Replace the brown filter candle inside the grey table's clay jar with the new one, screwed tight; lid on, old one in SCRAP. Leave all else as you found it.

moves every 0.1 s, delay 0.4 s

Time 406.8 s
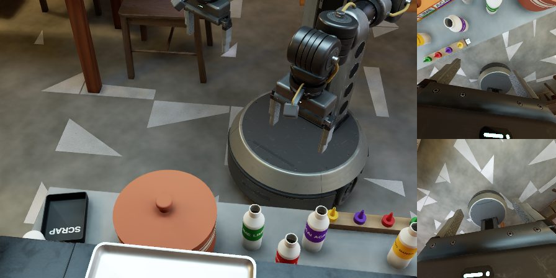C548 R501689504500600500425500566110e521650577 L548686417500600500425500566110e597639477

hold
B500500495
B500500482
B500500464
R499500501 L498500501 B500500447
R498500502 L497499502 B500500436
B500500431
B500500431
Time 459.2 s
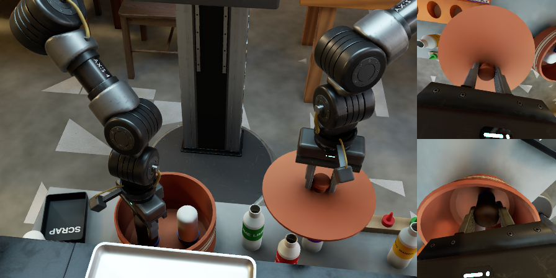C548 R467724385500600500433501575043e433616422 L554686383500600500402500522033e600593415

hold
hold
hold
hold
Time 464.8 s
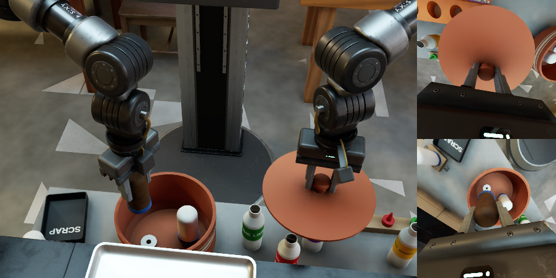C548 R466690386500600500559500581043e422600423 L554686383500600500402500522033e600593415

R468499505497516496500e459496509
R462499506496519496500e452500512
R460500505496520496500e452505514
R460500505496520497500e454505516
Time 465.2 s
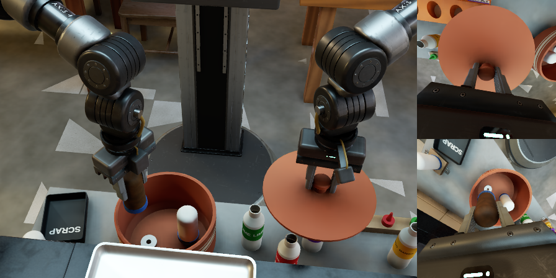C548 R463690386501600499564500577043e419599424 L554686383500600500402500522033e600593415

R460500505495520497500e456504518
R461499505495520497500e458502520
R460500505495520497500e460506521
R460502505493519497500e459511524
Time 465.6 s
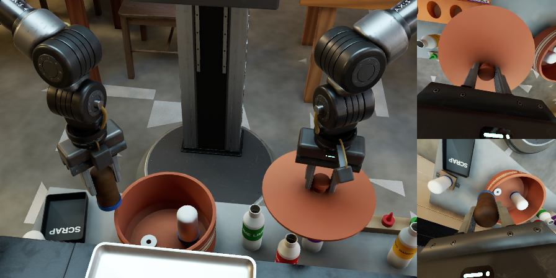C548 R448691388506600493582500557043e402599428 L554686383500600500402500522033e600593415

R462505506491518497500
R467511507488516497500
R473516508485513497500
R482522509482509497500
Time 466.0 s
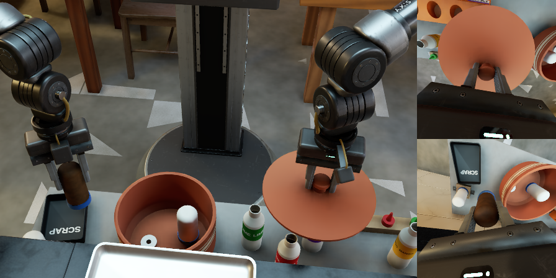C548 R432691391506598484595499533043e385601437 L554686383500600500402500522033e600593415

R489525509480505497500
R495527510479502497500
R498527510479500497500
R500525510480500497500
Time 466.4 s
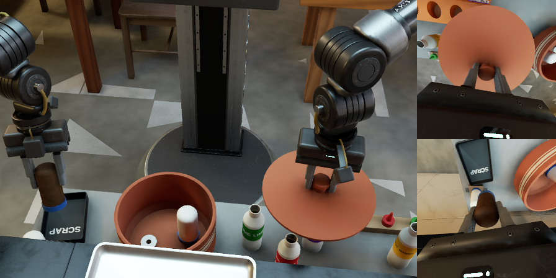C548 R420696393505594465599500512043e370608448 L554686383500600500402500522033e601593415

R500524509481500497500e482548542
R500523509482500498500e488554544
R498522508482500498500e495555542
R498523508481500498500e504557537
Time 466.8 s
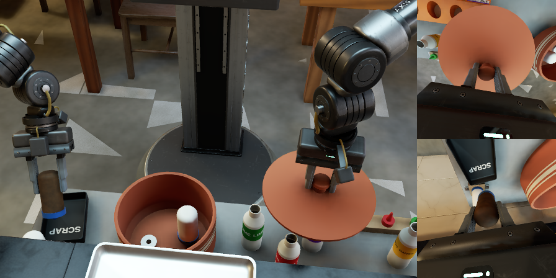C548 R418707397506580440600499509043e360622460 L554686383500600500402500522033e601593415

R498522506479500498500e513554527
R498524505478500498500
R499525505477500498500
R500524504478500499500
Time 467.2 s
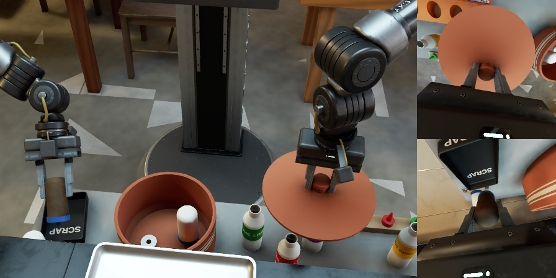C548 R418717400508564423600498509043e356642476 L554686383500600500402500522033e601593415

R502520504480500499500
R502516504484499499500
R502510503489499499500
R501506502493500500500
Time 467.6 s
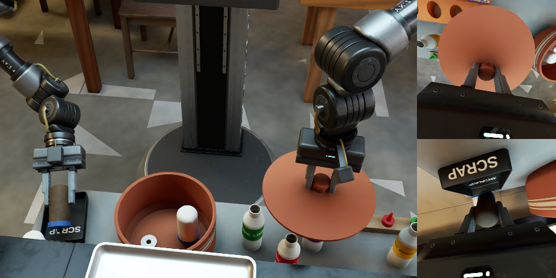C548 R417727402508539408600498508043e362662485 L554686383500600500402500522033e601593415

R501502501
hold
hold
hold
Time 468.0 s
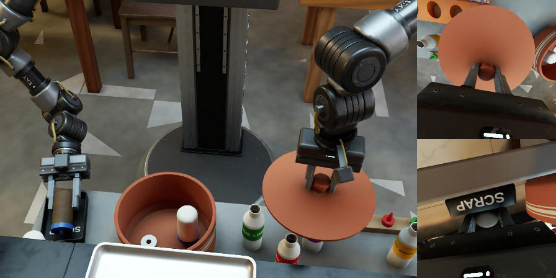C548 R417733403509521403600499509043e371675488 L554686383500600500402500522033e600593415

hold
R501499500
hold
hold
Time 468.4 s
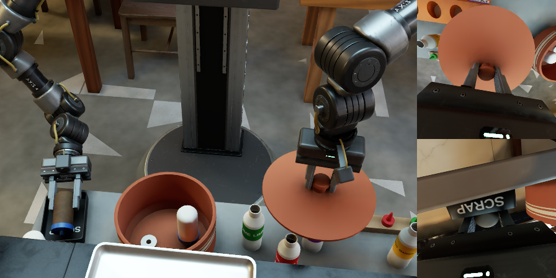C548 R417734403508519402600500509043e373676489 L554686383500600500402500522033e600593415

hold
R500500501500500499510
hold
hold
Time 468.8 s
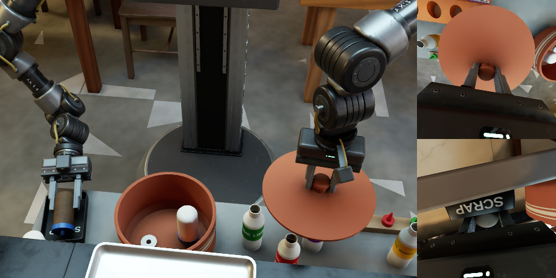C548 R417734403509519402600500509043e373676489 L554686383500600500402500522033e600593415

hold
R500498501501500501500
R500495500503500501500
R499490500507501501500
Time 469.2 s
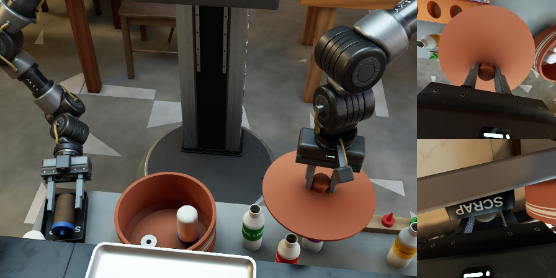C548 R417734403509519402600499509053e373676489 L554686383500600500402500522033e600593415

R499484499512502501500
R499478500517503501500
R499475500519503501500e475462488
R499474501520502502505
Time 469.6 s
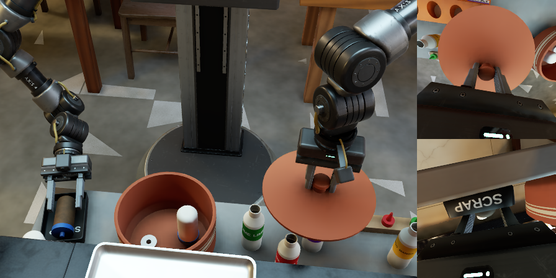C548 R418733403508522403600500509053e372675488 L554686383500600500402500522033e600593415

R500474501520502502500
R500475501520502501500
R500478502517502500500e486454480
R499481502514502500500e492454475
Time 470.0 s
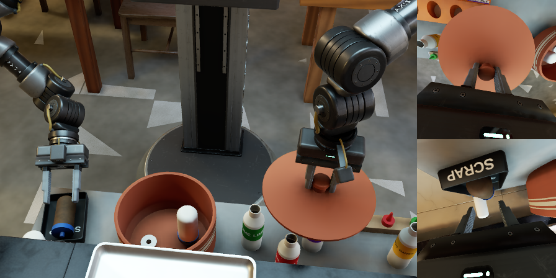C548 R417724403504544410600499504053e364664486 L554686383500600500402500522033e600593415

R499483502514502500500e500453467
R498484501515503500500e508454461
R497483500515503501500e514456458
R497483499516504501500e519461459
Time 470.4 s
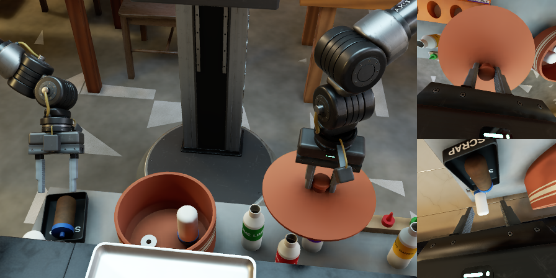C548 R418715403502565424600499502058e356647480 L554686383500600500402500522033e600593415

R496483498518507500500e523462460
R495484496519510499500
R495486493519512499500
R496488491518513499500e523472472
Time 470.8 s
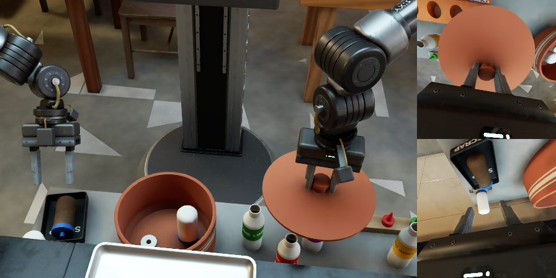C548 R417708403500577437600499499058e357630467 L554686383500600500402500522033e600593415

R497490490517514498500e523477477 Le499498500
R497491490516514497500e520482481
R497492490515514496500e517490485
R497491489515514495500e516491487
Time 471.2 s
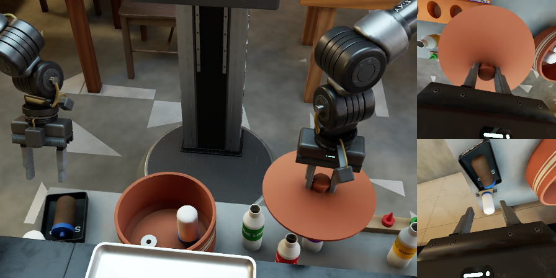C548 R415702401495590457599499486058e365617453 L554686383500600500402500522033e600593415

R498491489515513495500e518488486
R498491489514513495500e519484486
R499491490512512495500e518482488
R499493493508518495500e515487491
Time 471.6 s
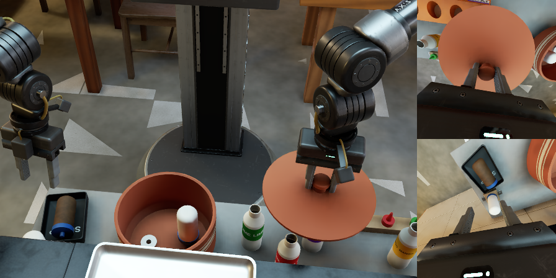C548 R414698397493597479594499467058e372609446 L554686383500600500402500522033e600593415

R499496497504532497500e507495496
R499498500501544499500e502498499
R499500501500550500500
R500499501500551500500e500499500
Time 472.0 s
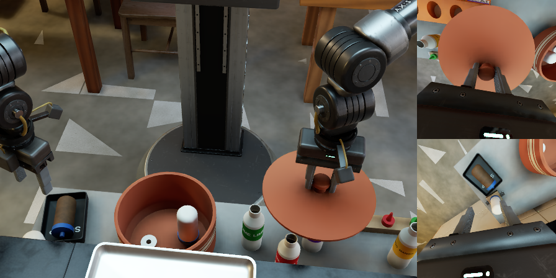C548 R413695392499600498587500450058e380604440 L554686383500600500402500522033e600593415

R500500501500551500500e500499500
R500499500500551500500
R500500501500550500500e500499500
R499500501500550500500
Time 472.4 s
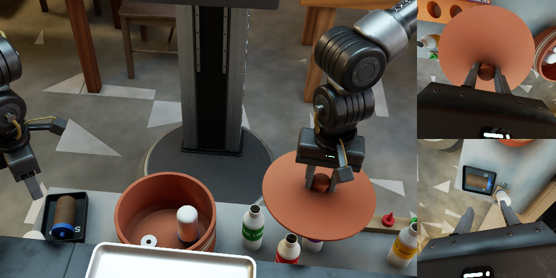C548 R413694392500600500543500410058e381602439 L554686383500600500402500522033e600593415

R500499501500551500500e500499500
R500500501500551500500e502498499
R500499501500550500500
R499501498500543500500
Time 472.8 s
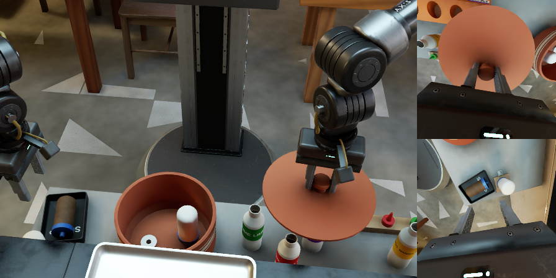C548 R413694392500600500474500404058e381603439 L554686383500600500402500522033e600593415

R498504491500528499500
R497509481500515499500
R495514469500512500500
R494520463500513500500
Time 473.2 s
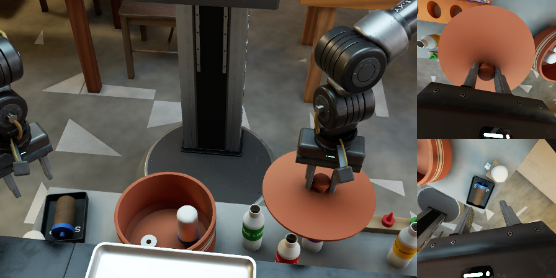C548 R413694392500600500418500443058e382602439 L554686383500600500402500522033e600593415

R494526463500513500500
R495528472499510500500
R497524485499506501500
R498516496
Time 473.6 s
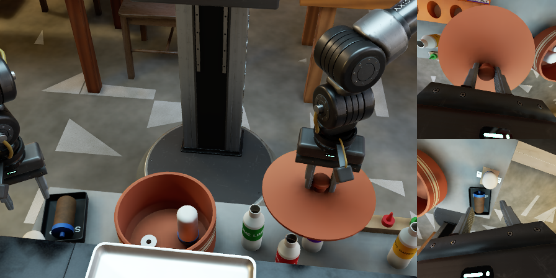C548 R411699383501600500406501465058e386607436 L554686383500600500402500522033e600593415

R499508500
hold
R500500500
hold
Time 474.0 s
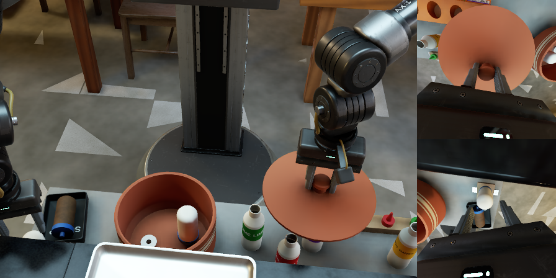C548 R410709373500600500403500477058e398616429 L554686383500600500402500522033e600593415

hold
R500499501
hold
hold
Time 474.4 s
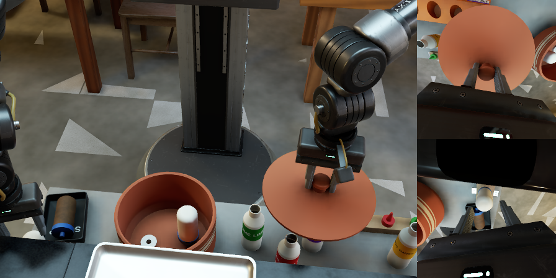C548 R409710373500600500403500477058e399617429 L554686383500600500402500522033e600593415

R502506502
R503515504e502506499
R503527504
R502532503
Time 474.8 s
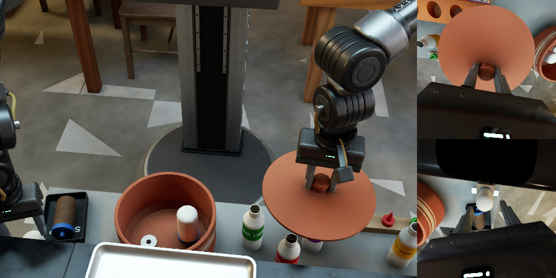C548 R410710373500600500403500477058e399617429 L554686383500600500402500522033e600593415

R501530502
R500522501
R500511500
R500504501
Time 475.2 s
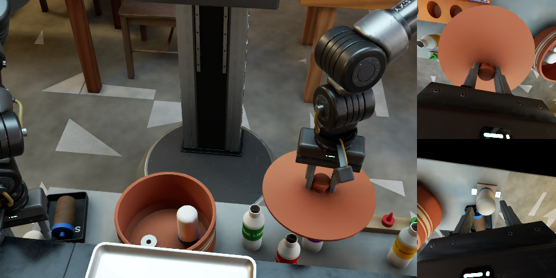C548 R411718374500600500403500477058e400620429 L554686383500600500402500522033e600593415

hold
R499499501500500500460
R500499501500500499460
R500499501500500499460
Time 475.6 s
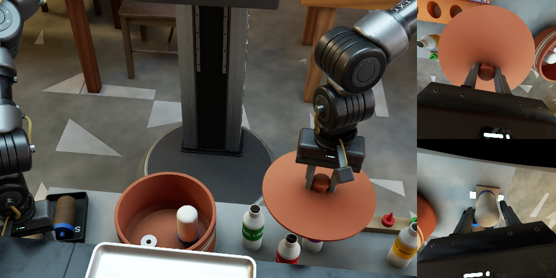C548 R411726374500600500403500477058e404627428 L554686383500600500402500522033e600593415

R500499501500500500460
R499499501500500500490
R499499501500500500490
R499499500500500500490
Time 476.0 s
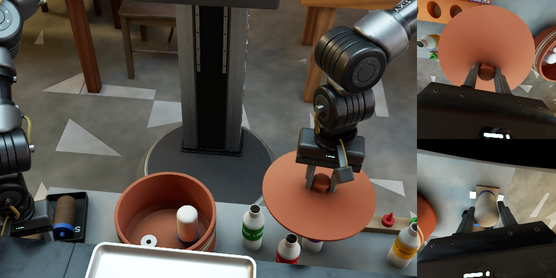C548 R411725374501600500403501477044e404627429 L554686383500600500402500522033e600593415

R500499500
hold
hold
hold
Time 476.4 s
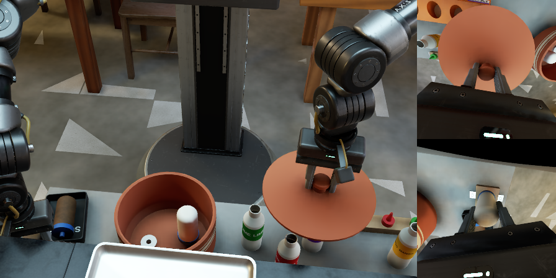C548 R411725374501600500403501477043e404627429 L554686383500600500402500522033e600593415

hold
R500492501
R500483501
R500469502500498500500
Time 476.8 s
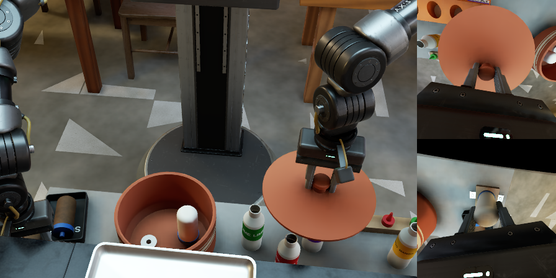C548 R411725374501600500403501477043e404627428 L554686383500600500402500522033e600593415

R500458504500496500500
R501448505500494500500
R504447507500492500500e485460505
R516450509500488500500
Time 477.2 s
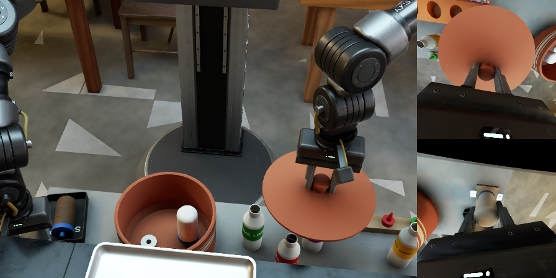C548 R411721374500600500403500477043e403625429 L554686383500600500402500522033e600593415

R528458510500484500500
R539470510500482500500
R546481510501481500500
R550490510501481500500
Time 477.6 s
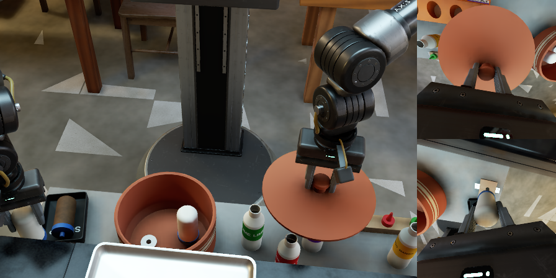C548 R412702376500600500405500467043e396612430 L554686383500600500402500522033e600593415

R553494509500480499500
R553497510500480499500e529496491
R553499510500481500500e533496491
R552499509500481500500e535495492
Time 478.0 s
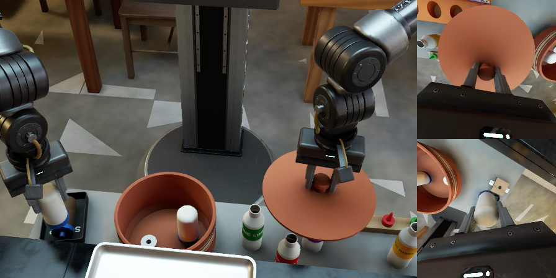C548 R428691379500600500416500445043e398602430 L554686383500600500402500522033e600593415

R551499509500482500500
R542498507500485500500
R532499506499485499500
R516499504499473499500
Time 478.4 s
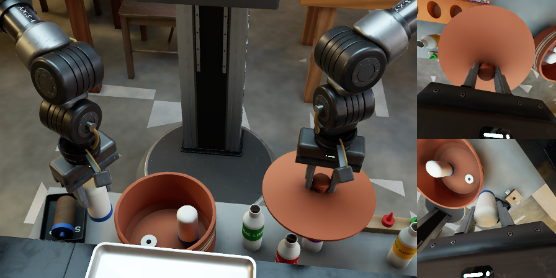C548 R450690382500600500434500424043e410600426 L554686383500600500402500522033e600593415

R505499502500457500500
R500498501500447500500e507486501
R499499501500445500500
R499499501499445500500
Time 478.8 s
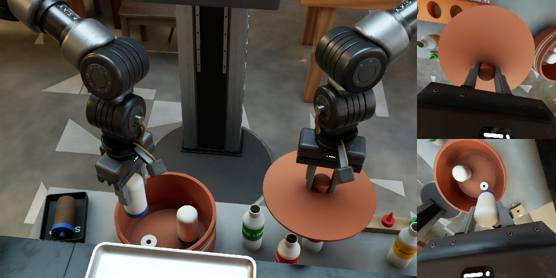C548 R466690384501600500454500411043e422600423 L554686383500600500402500522033e600593415

R500499501499445500500
R500499501499445500500e508486502
R499499501500445500500
R499499501500445500500e504494501
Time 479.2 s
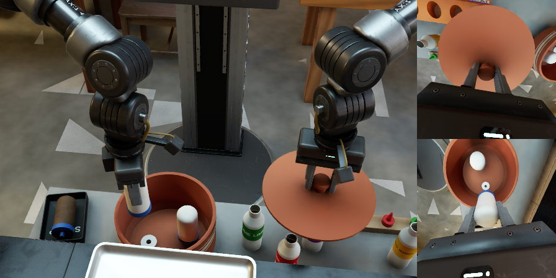C548 R466690384500600500524500403043e425595423 L554686383500600500402500522033e600593415

R500498501500444500500e500500500
R500499500499444500500
R499499500500444500500e500500500
R500499501500445500500
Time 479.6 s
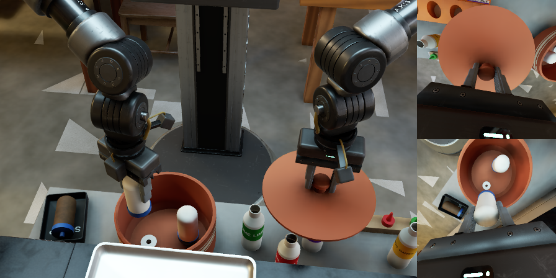C548 R466690384500600500584500446043e427590424 L554686383500600500402500522033e600593415

R500499501500445500500e500500500
R500498501499444500500e499500500
R499499501500445500500e497502500
R499499501500444499500e499500500
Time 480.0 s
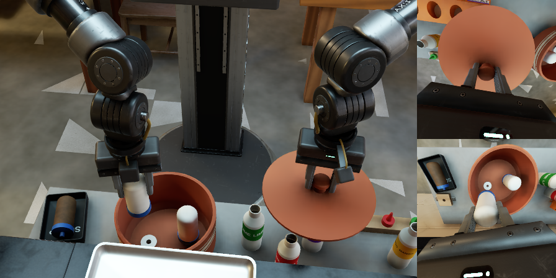C548 R466690384500600500598500521043e428590424 L554686383500600500402500522033e600593415

R500499501500445500500e499501500
R500499501499445500500
R500499501500445500500e501499500
R500499501500447500500e499501500
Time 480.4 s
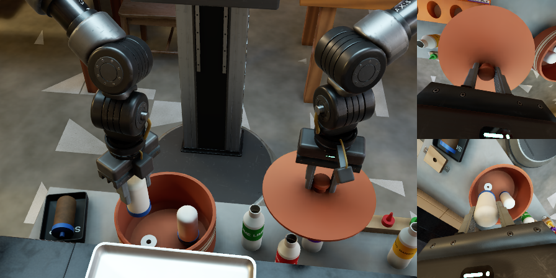C548 R466690384500600500556500583043e428590424 L554686383500600500402500522033e600593415

R499499501500452500500
R499499501500467500500
R500498501500484500500
R501499501500494500500
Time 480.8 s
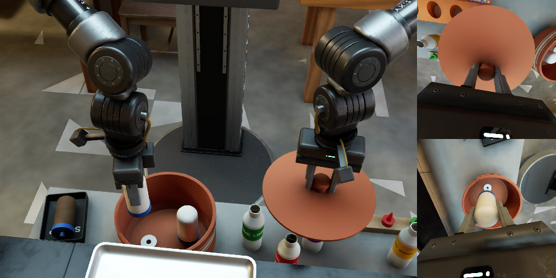C548 R466690384500600500483500599043e428589424 L554686383500600500402500522033e600593415

R500499501
hold
hold
hold
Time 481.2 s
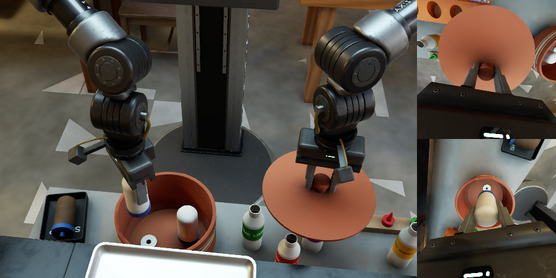C548 R466690384500600500446500584043e429589424 L554686383500600500402500522033e600593415

hold
R499499502
hold
hold
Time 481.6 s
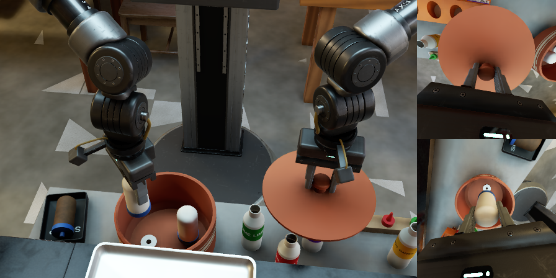C548 R466690384500600500445500584043e429589424 L554686383500600500402500522033e600593415

hold
R501506501500499500500
R501515502499497500500
R502530503499495500500
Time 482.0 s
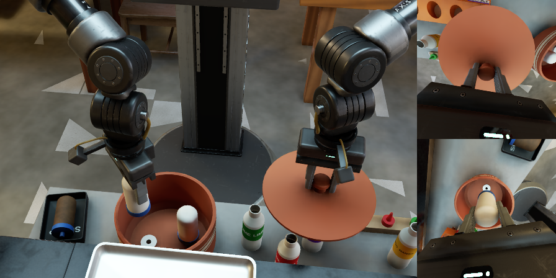C548 R466690384500600500445500584043e428589424 L554686383500600500402500522033e600593415

R502539502499494500500
R503547502500493500500
R502548501500493500500
R502545502500493500500
